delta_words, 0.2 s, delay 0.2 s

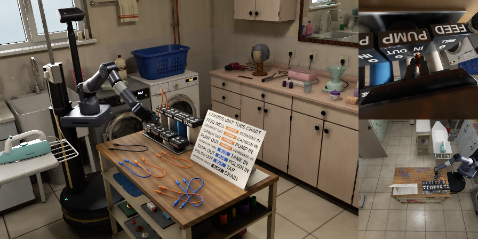R -192 829 1999, 40 68 62, -83 -1 55, 12. Base. Camera 935, -2 37 93, 100 6 0

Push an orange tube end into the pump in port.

R down 10 tipaway 0 close 12
